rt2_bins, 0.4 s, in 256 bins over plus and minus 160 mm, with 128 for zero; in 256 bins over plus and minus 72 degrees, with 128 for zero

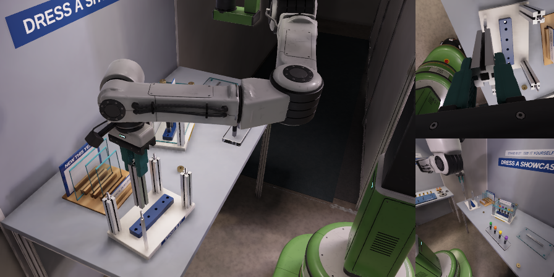R 543 468 334, 0 0 -100, 99 -13 0, 26. Base. Camera 134 971 906, 32 -72 -61, -91 -42 1

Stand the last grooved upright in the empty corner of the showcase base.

0 130 130 119 128 128 128 255 128 128 128
